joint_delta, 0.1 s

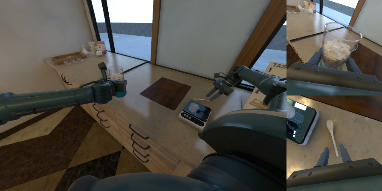R joints 54 86 -65 42 122 -88 -106, 328 -687 32, 23 37 -90, 84 -54 0, 35. L joints 96 7 -101 95 23 -55 89, 564 -142 185, 81 -47 -35, -50 -87 0, 67. Torso joints 356. Base. Camera 105 -42 446, 69 -38 -62, -48 -88 0

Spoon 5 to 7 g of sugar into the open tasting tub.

R498474501460493491466500 L500501501502499499501490 B500500500
